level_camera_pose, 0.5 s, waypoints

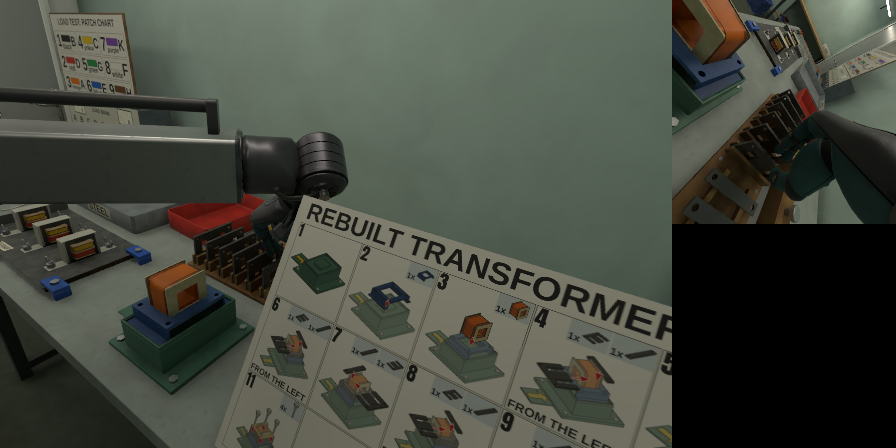R -77 313 542, 18 94 29, -85 -1 53, 20, tips 15 30 122, 24 65 123, 6 65 123, -9 31 78, -18 32 70. Base. Camera 402, 3 42 91, 100 -8 0
R481578386518594529415499553020t500500500i500500500m500500500r500500500l500500500 B500500500

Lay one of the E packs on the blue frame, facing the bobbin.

R481583386t500498500m500499500r500500499 B500501500
